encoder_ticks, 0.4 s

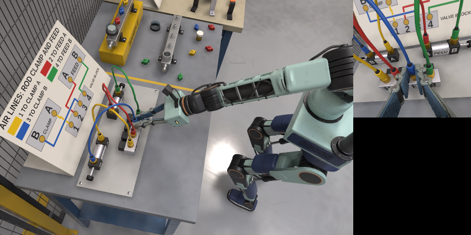R joints -74 43 -40 111 -19 -20 -134, 563 423 84, 69 41 -60, 50 -86 -1, 15. Torso joints 330. Camera 276 804 936, 19 -47 -86, -85 -52 10
1210,2542,1596,3312,1835,1815,525,15,330

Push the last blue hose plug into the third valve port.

1215,2539,1602,3308,1827,1825,527,30,330
